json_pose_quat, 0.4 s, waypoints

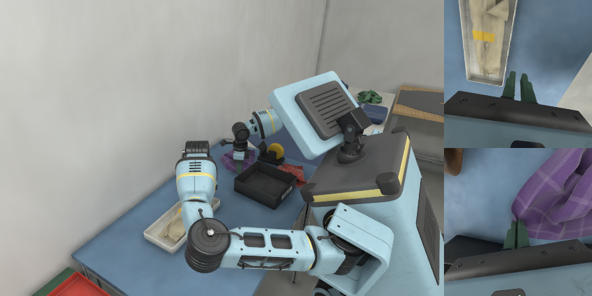R 609 -189 14, 0 2 -100, 38 -92 -1, 2. L 520 232 153, 0 0 -100, -100 0 0, 12. Base. Camera 37 838 821, 47 -72 -50, -84 -54 -1
{"right": {"position": [0.609, -0.189, 0.014], "rotation": [0.008, -0.981, -0.195, -0.002], "gripper": 0.002}, "left": {"position": [0.520, 0.232, 0.153], "rotation": [0.001, 0.706, -0.708, -0.001], "gripper": 0.012}, "base": [0.000, 0.000, 0.000]}

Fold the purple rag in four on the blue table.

{"right": {"position": [0.612, -0.193, 0.045], "rotation": [-0.001, -0.978, -0.208, -0.007], "gripper": 0.003}, "left": {"position": [0.517, 0.240, 0.157], "rotation": [0.032, 0.705, -0.707, 0.031], "gripper": 0.044}}
